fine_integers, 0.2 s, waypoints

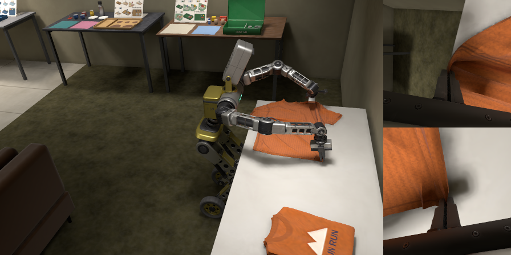R 642 -272 810, 20 0 -98, 98 0 20, 3. L 568 351 818, 5 56 -83, -1 -83 -56, 2. Base. Camera 477 -1894 2133, -29 77 -57, 95 30 -9
64247,-27215,81005,21156,21141,2168,309,56803,35115,81804,-25436,272,-619,249,0,0,0

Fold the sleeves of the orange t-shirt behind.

64369,-27490,81011,21143,21127,2180,0,56767,35280,81809,-25410,257,-615,1,-6,-1,-1
